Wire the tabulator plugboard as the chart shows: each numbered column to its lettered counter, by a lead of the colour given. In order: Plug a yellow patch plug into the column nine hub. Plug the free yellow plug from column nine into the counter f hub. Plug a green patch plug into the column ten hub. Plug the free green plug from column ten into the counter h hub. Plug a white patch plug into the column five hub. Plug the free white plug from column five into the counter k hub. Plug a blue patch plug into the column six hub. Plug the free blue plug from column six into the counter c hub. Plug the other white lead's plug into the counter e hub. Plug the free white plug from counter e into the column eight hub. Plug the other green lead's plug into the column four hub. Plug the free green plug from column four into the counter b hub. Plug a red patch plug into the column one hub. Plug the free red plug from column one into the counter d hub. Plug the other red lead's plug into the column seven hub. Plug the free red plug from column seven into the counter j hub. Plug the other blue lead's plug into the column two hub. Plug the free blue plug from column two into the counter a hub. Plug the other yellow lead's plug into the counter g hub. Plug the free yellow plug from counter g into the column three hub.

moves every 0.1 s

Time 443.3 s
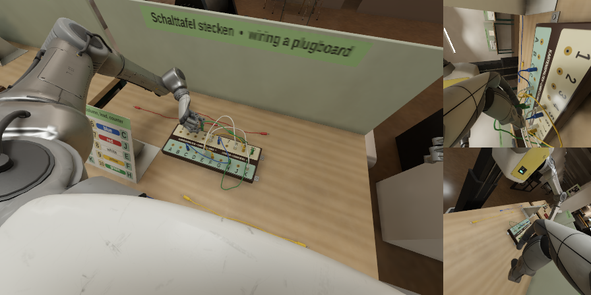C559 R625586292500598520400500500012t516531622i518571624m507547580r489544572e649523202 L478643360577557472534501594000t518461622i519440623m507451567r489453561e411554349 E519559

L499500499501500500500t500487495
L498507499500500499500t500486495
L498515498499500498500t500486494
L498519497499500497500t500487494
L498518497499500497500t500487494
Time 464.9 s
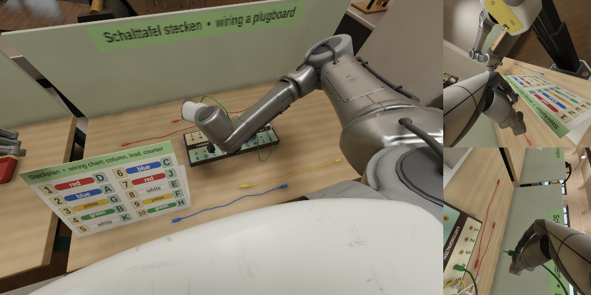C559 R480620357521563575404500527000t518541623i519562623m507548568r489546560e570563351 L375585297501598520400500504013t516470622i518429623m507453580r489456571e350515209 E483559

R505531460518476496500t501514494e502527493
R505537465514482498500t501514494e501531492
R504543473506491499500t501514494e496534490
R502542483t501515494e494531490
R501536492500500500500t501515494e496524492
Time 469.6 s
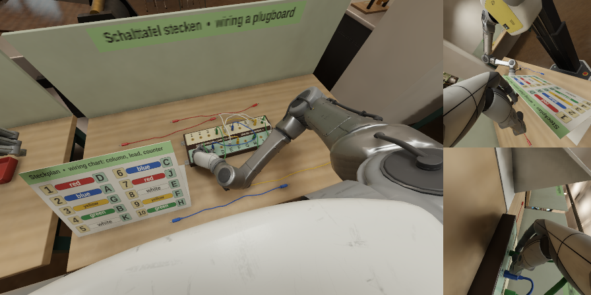C559 R480660343502551586400493506000t518541623i519562623m507548568r489546560e569593340 L375585297500598520400500504013t516470622i518429623m507453580r489456571e350515209 E483559

Rt503523488
R501499499t503523488
Rt503523488
Rt503523488
Rt503523488
Rt503523488
Rt501512495i502489495
Rt500500499i500499500
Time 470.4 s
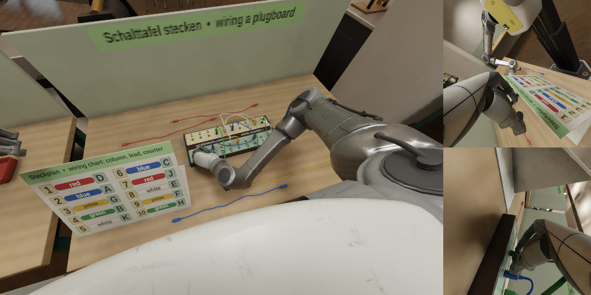C559 R480660343502551586400493506000t518541623i519562623m507548568r489546560e569593339 L375585297500598520400500504013t516470622i518429623m507453580r489456571e350515209 E483559

Rt500499500i500501500
Rt500499500
Rt500499500i500501500
Rt500499500i500501500
Rt499495500i499505500m500500501r500500501
Rt499491500i499510500m500499506r500498505
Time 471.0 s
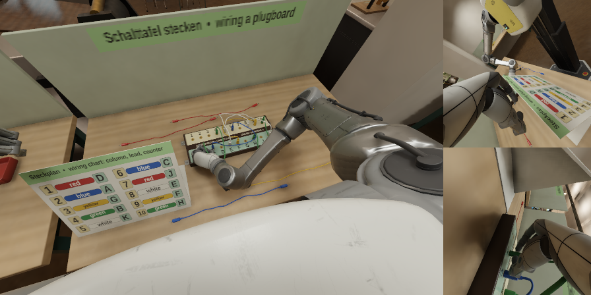C559 R480660343502551586400493506005t517536623i518567623m507548569r489546561e569593339 L375585297500598520400500504013t516470622i518429623m507453580r489456571e350515209 E483559

Ri499508500m500498508r500497507
Rt500496499i500503500m500499508r500498507
Ri500499500m499500506r500499506
Ri500498500
R501494498m500500502
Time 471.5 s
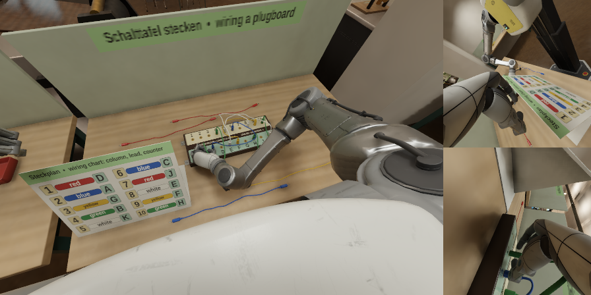C559 R480660343502551586400493506013t516530622i518571623m506547579r489543570e569593339 L375585297500598520400500504013t516470622i518429623m507453580r489456571e350515209 E483559

R501485496r500500501
R500474494
R500463493e501485508
R501453496499501501500e502476512
R502446503497503501500e505469514
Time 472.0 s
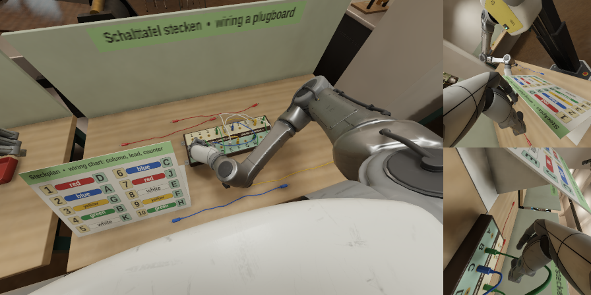C559 R480642341502553585401492507012t516530622i518571623m507547580r489543571e570586343 L375586297501598520400500504013t516470622i518429623m507453580r489456571e350515209 E483559

R503449517491508501500e509465513
R504459534483514502500e514461512
R506469544478518504500e517461509
R507477547477519506500e518465505
R506480543477519507500e515469503
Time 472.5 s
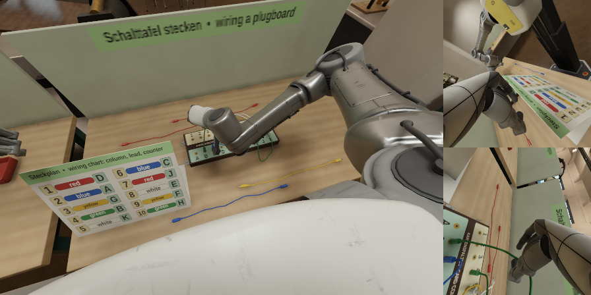C559 R483625360518579559407494537012t516530622i518571623m507547580r489543571e578567348 L375585297500598520400500504013t516470622i518429623m507453580r489456571e350515209 E483559

R505480534477519509500e512472502
R504479524477518509500
R504481516479517509500
R503485510483514509500
R503490506487511508500
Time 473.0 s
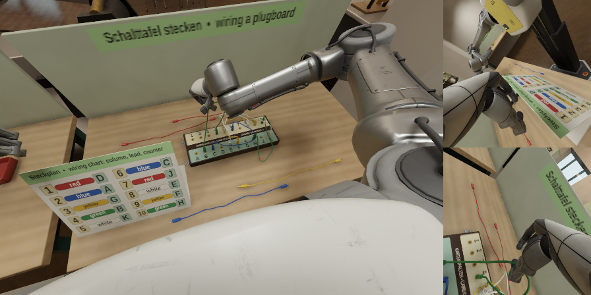C559 R484617369516597520423499564012t516530622i518571623m507547580r489543571e584555348 L375586297501598520400500504013t516470622i518429623m507453580r489456571e350515209 E483559

R503494504491507506500t500501500
Rt500501501
hold
R501499499
hold
R501499499500501500500 B501497500
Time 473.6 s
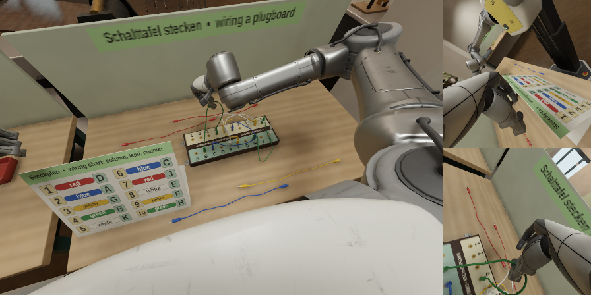C559 R484617369513598514426500568011t516531623i518571623m507547580r489543571e586554348 L375586297501598520400500504013t516470622i518429623m507453580r489456571e350515209 E483559

B503488500
R503499500500500500500 B507476500
Rt500500499 B511464501
R506501502 B514453501
B516445500
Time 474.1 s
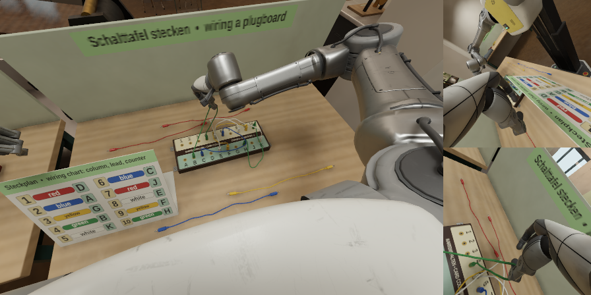C559 R485617369513598514427501568011t516531622i518571623m507547580r489543571e584554346 L376586297501598520400500504013t516470622i518429623m507453580r489456571e348515208 E483559

B517440500
B518439500
Rt500498500 B517440500
B516445500
B514452501
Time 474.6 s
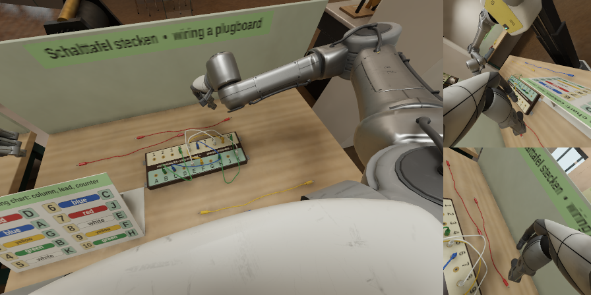C559 R484617369513598514427500568012t516531622i518571623m507547580r489543571e582554346 L375585296500598520400499504013t516470622i518429623m507453580r489456571e347515207 E483559

B512461501
B508473500
B504486500
hold
hold
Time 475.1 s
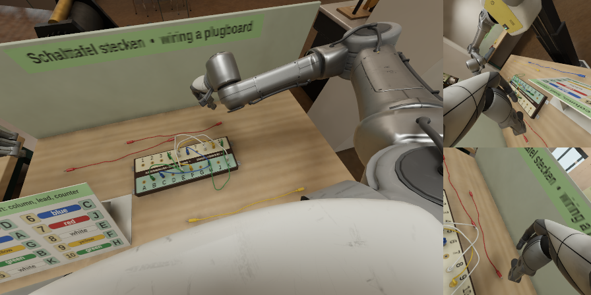C559 R484617369513598514426500568012t516531622i518571623m507547580r489543571e585554347 L375585296500598520400499504013t516470622i518429623m507453580r489456571e349515208 E483559

hold
hold
hold
hold
hold
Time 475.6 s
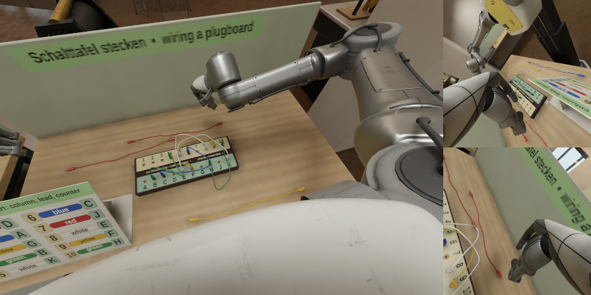C559 R484617369513598514427501568012t516531622i518571623m507547580r489543571e585554347 L375586297500598520400500504013t516470622i518429623m507453580r489456571e350515209 E483559

hold
hold
hold
E502500
E519500
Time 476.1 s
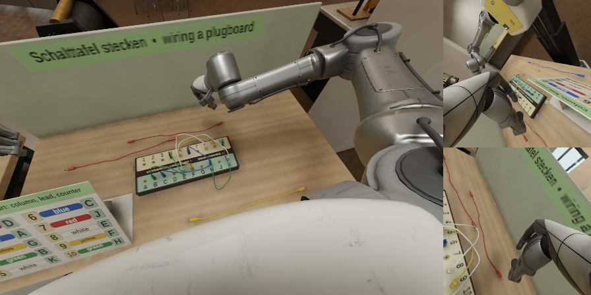C559 R485617369513598514427501568012t516531622i518571623m507547580r489543571e586554347 L376586297501598520400500504013t516470622i518429623m507453580r489456571e350515210 E483559

E546500
E571500
E578500
E562500
hold
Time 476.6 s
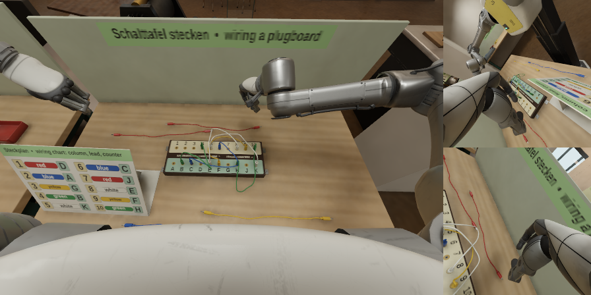C559 R530617367517598509453501588012t516531622i518571623m507547580r489543571e618554313 L403586333507598519407500536013t516470622i518429623m507453580r489456571e351515259 E502559

hold
hold
hold
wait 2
L501499499500501500500
L501503501497507502500
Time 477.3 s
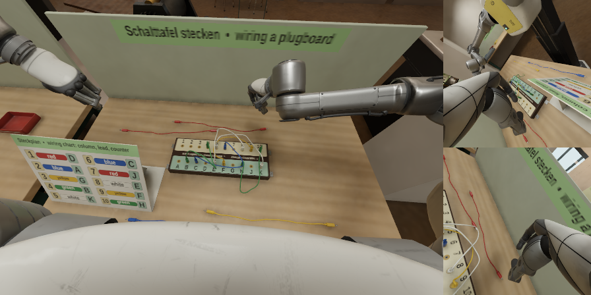C559 R534617366517598508456500590012t516531622i518571623m507547580r489543571e621554309 L406586337508598518409500541013t516470622i518429623m507453580r489456571e352515264 E504559

L500508503493513504500
L499519507490519506500
L497529511489523508500
L494538517489526510500
L491542522489528512500
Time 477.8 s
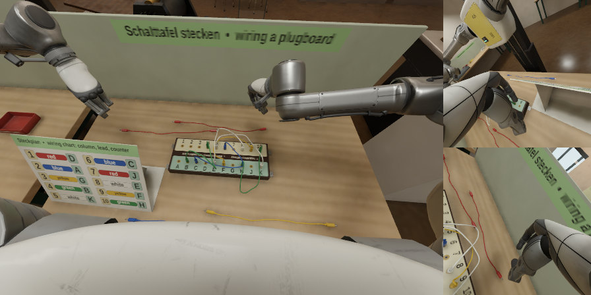C559 R534617365517598508456501590012t516531622i518571623m507547580r489543571e621554309 L403600342498600498432500573013t516470622i518429623m507453580r489456571e359518288 E504559

L487543529490528513500e542520572
L484542536492527514500e548523568
L481540540494526515500
L480539542496525515500
L480541540497525515500
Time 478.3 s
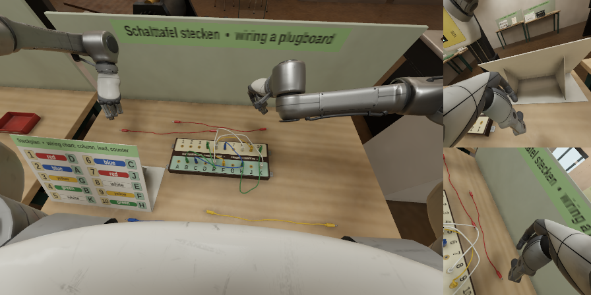C559 R534617365517598508456500590012t516531622i518571623m507547580r489543571e621554309 L392623362472596491473501596013t516470622i518429623m507453580r489456571e382532320 E504559

L482545536498526516500
L485550529500527516500
L489553523502527516500
L491553515503525515500
L492550510503522513500e525545504
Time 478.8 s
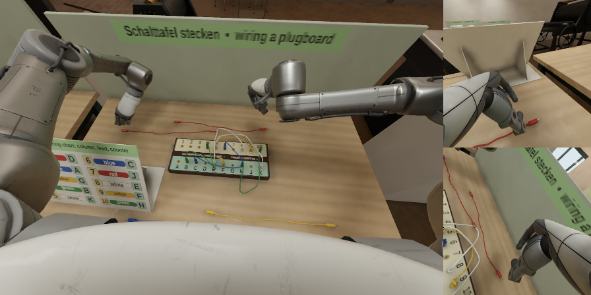C559 R534617365517598508456500590012t516531622i518571623m507547580r489543571e620554309 L384650376448585508518501598013t516470622i518429623m507453580r489456571e405553333 E504559

L491541506503514508500e516542499
L491531503502507504500e513535497
L495517501
hold
hold
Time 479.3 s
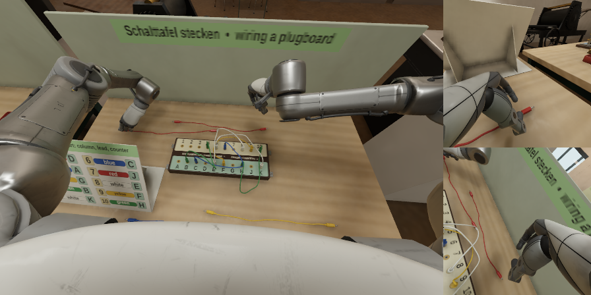C559 R534616365517598508456500590012t516531622i518571623m507547580r489543571e621554309 L381661378445582515527501596013t516470622i518429623m507453580r489456571e410567332 E504559

L500498498
L498499498501500500500
L494504498
L490509498501499500500
L489512498
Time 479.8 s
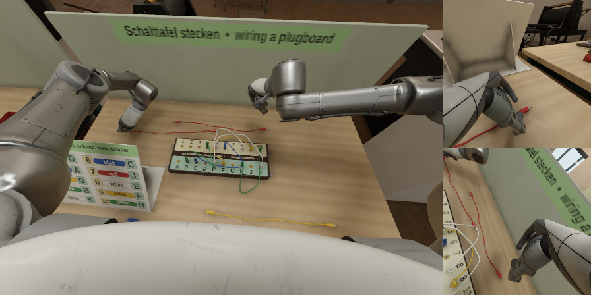C559 R534616365517598508456500590012t516531622i518571623m507547580r489543571e621554309 L378664378445582515526500597013t516470622i518429623m507453580r489456571e409569332 E504559

L490513498501499500500
L492514498
L495514498
L497511498
L499506498
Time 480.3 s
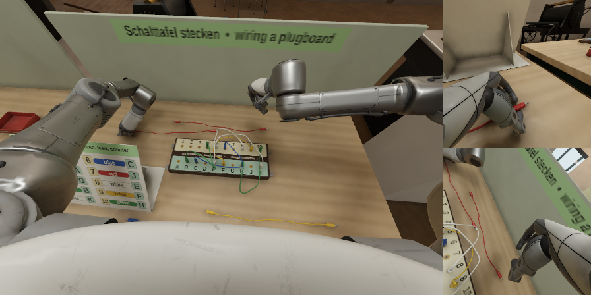C559 R534616365517598508456500590012t516531622i518571623m507547580r489543571e621554309 L374671378445582515525499597013t516470622i518429623m507453580r489456571e413579329 E504559

L500502497
hold
hold
Lt500498500i500501500
Lt501495500i501504500
Lt501495500
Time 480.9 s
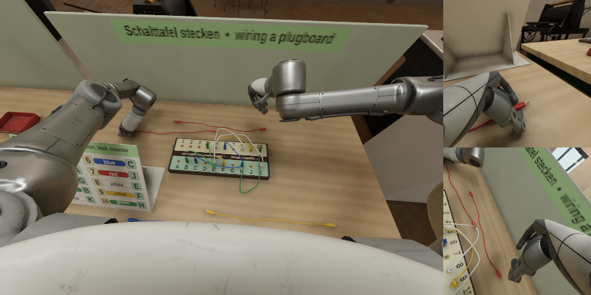C559 R534616365517598508456500590012t516531622i518571623m507547580r489543571e621554309 L374672378445582515526499597008t517467622i518432623m507453580r489456571e413580329 E504559

Lt501495500i500504500
Lt501495500i500504500
Lt501495500i500504500
Lt501495500i501504500
Lt500498499i500502499
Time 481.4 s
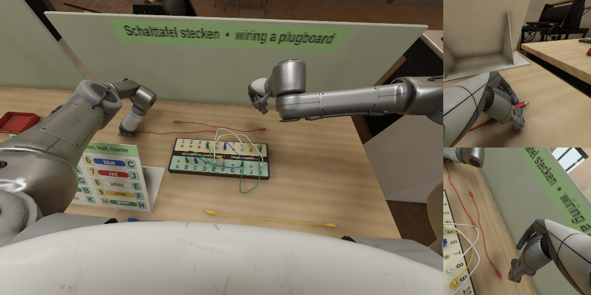C559 R534616365517598508456500590012t516531622i518571623m507547580r489543571e621554309 L374672378445582515526499597000t518461623i519436624m507453580r489456571e413580329 E504559

Lt500493497i501507496m500500498r500500498
Lt501488495i502512494m500500496r500500497
Lt501487495i502512494r500500497
Lt501487495i502512494m500500497r500500497
Lt501487495m500500497r500500497
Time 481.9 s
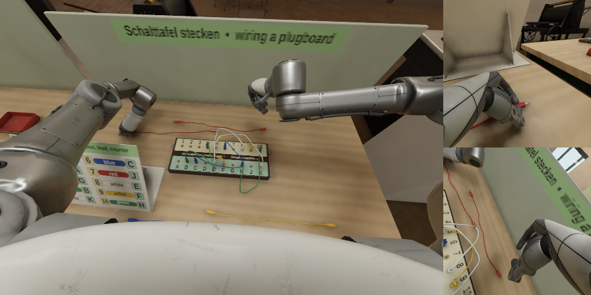C559 R534616365517598508456500590012t516531622i518571623m507547580r489543571e621554309 L374672378445582515526499597000t518459622i519437623m507453575r489456567e413580329 E504559

Lt501488495m500500497r500500497
Lt501488495m500500497r500499497
Lt501488495m500500497r500499497
Lt501488495m500500497r500499497
L501497498t501488495m500500497r500499497
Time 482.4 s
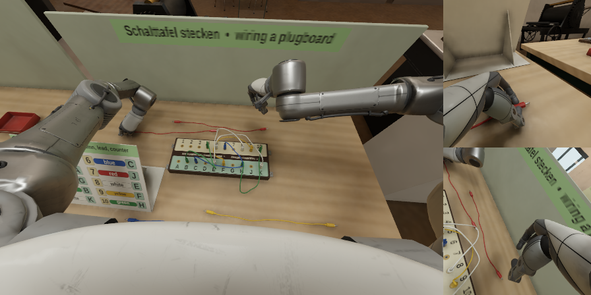C559 R534616365517598508456500590012t516531622i518571623m507547580r489543571e621554309 L374672378445582515526499597000t518459622i519437623m507453570r489455562e413580329 E504559

L501497497t501488495m500499498
L501497497t501488495m500499498r500499499
Lt501488495r500499499
Lt501488495
Lt501488495
L501494497t501488495
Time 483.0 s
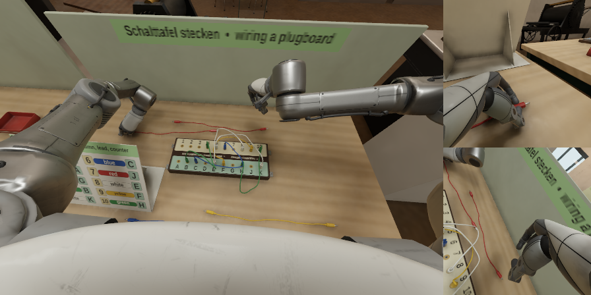C559 R534616365517598508456500590012t516531622i518571623m507547580r489543571e621554309 L375672378445582516526499597000t518459622i519437623m507452568r489454560e413579329 E504559

L501487497t501488495
L502478497t501488495
L504469497t501488495
L506459496498500496500t501488495
L509450494497501490500t501488495
